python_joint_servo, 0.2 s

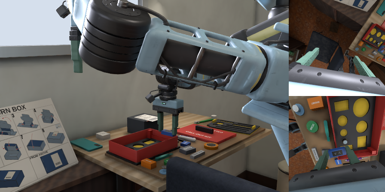R joints 104 30 -85 100 -100 91 -11, 494 -114 100, 0 0 -100, 99 -17 0, 53. L joints 132 49 -76 94 -76 115 -131, 490 296 376, 1 0 -100, 0 -100 0, 110. Torso joints 417. Base. Camera 3 867 438, 51 -84 -19, -86 -52 -1
right.servo_j([1.811, 0.518, -1.483, 1.740, -1.751, 1.585, -0.187])
right.gripper.move(0.053)
left.servo_j([2.312, 0.858, -1.328, 1.640, -1.332, 2.012, -2.280])
left.gripper.move(0.110)
torso.move(0.417)
base.move(0.000, 0.000, 0.000)

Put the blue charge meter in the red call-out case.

right.servo_j([1.802, 0.549, -1.479, 1.648, -1.764, 1.557, -0.247])
right.gripper.move(0.050)
